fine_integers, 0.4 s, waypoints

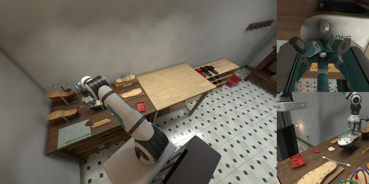R 739 76 134, 0 0 -100, -94 -34 0, 8, tips 0 -12 146, 11 -4 146, 7 10 147, -7 10 146, -11 -4 146. Base. Camera 1 134 978, 49 -45 -75, -68 -74 0
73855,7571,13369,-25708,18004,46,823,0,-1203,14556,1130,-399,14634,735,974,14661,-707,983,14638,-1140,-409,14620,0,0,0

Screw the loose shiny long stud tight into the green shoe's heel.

73913,7593,13444,-25727,18080,37,786,0,-1305,14559,1236,-401,14637,743,1088,14670,-811,1001,14654,-1250,-413,14629,0,0,-1
